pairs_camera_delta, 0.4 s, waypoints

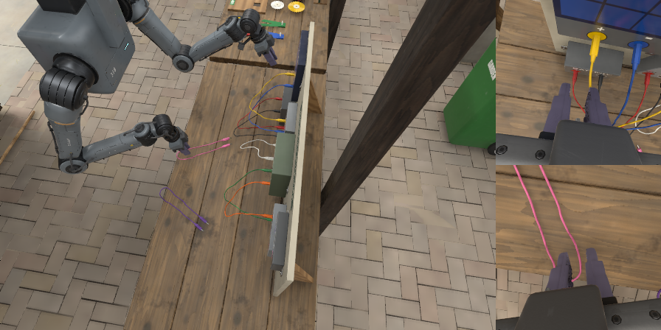R -278 -69 1345, 26 42 87, 16 87 -47, 21. L 111 -463 1310, 50 48 72, -15 87 -47, 21. Base. Camera 1242, 0 -48 -88

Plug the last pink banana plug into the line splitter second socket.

R: position x=+141 y=-43 z=+42 rotation rx=+4.0 ry=+4.9 rz=-18.8 | L: position x=-107 y=+79 z=+64 rotation rx=+0.2 ry=-5.0 rz=-9.3 | base forward=+0 left=+0 turn_left=+0.0
